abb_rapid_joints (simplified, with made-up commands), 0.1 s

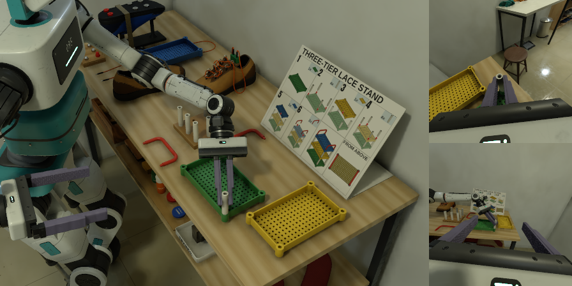R joints -38 15 77 133 -59 77 -52, 281 -386 286, 86 48 -16, 49 -87 1, 128. L joints 54 -8 -49 50 73 -58 127, 553 -213 86, 8 -79 -60, -100 -10 0, 16. Torso joints 358. Camera 577 -1042 979, -5 77 -64, 100 5 -1
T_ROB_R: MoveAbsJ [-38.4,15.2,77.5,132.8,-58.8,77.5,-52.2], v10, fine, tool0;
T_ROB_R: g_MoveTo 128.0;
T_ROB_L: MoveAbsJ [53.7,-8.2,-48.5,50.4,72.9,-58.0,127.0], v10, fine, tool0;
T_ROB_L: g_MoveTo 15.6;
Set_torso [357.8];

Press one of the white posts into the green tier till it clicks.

T_ROB_R: MoveAbsJ [-38.3,15.6,77.4,132.8,-59.0,77.3,-51.8], v20, fine, tool0;
T_ROB_L: MoveAbsJ [53.5,-8.6,-48.6,48.9,72.6,-58.2,126.4], v200, fine, tool0;
T_ROB_L: g_MoveTo 0.0;
Set_torso [356.6];
